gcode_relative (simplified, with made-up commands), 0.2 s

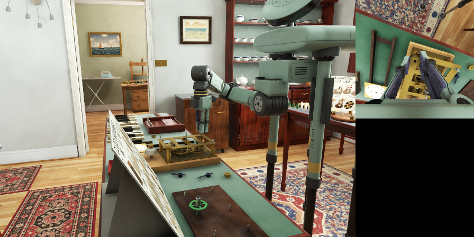R 488 -127 119, 0 0 -100, -33 94 1, 23. Base. Camera 865 943 415, -24 -95 -22, -97 25 -2

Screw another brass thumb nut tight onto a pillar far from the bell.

G91 G1 X-0.2 Y0.2 Z-9.2 A-0.3 B-0.3 C-2.0 S9.8
